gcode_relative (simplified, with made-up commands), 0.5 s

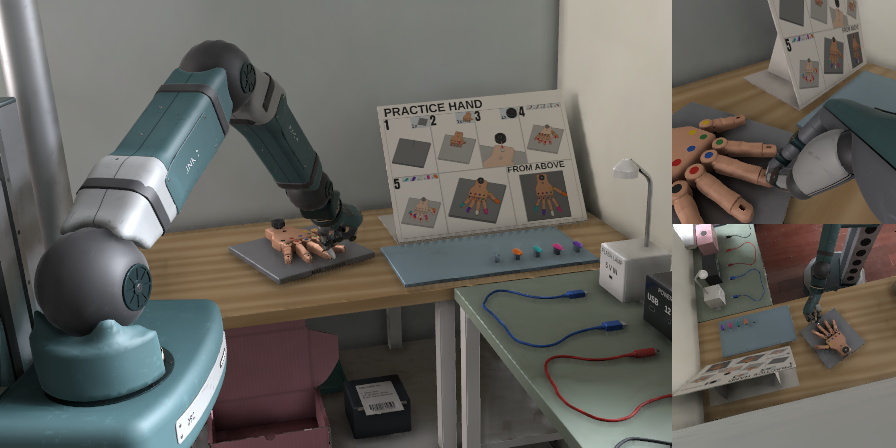R 212 725 48, -36 44 -82, 79 61 -2, 0, tips 15 38 124, 18 50 125, 6 44 72. Base. Camera 411 -735 591, -12 94 -32, 99 11 -6

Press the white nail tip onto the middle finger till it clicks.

G91 G1 X0.5 Y0.8 Z-1.3 A0.0 B0.0 C0.0 S0.4
M100 (thumb) -0.1 0.5 0.9
M100 (index) 0.1 -1.0 0.0
